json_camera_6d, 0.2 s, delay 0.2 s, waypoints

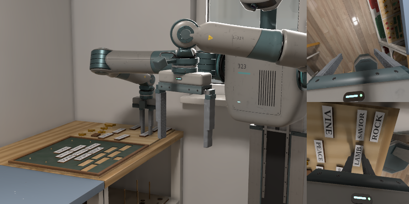R -32 143 2283, 0 98 18, 89 8 -44, 29. L 77 89 1189, 0 98 18, -78 -11 61, 128. Camera 572, 0 -98 -18
{"right": {"position": [-0.032, 0.143, 2.283], "rotation": [0.451, -0.166, 0.877, 0.892, 0.080, -0.444], "gripper": 0.029}, "left": {"position": [0.077, 0.089, 1.189], "rotation": [-0.623, 0.143, -0.769, -0.782, -0.108, 0.614], "gripper": 0.128}}

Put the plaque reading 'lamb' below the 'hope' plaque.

{"right": {"position": [-0.042, 0.127, 2.261], "rotation": [0.439, -0.162, 0.884, 0.898, 0.075, -0.433], "gripper": 0.022}, "left": {"position": [0.077, 0.089, 1.188], "rotation": [-0.623, 0.143, -0.769, -0.782, -0.110, 0.613], "gripper": 0.128}}
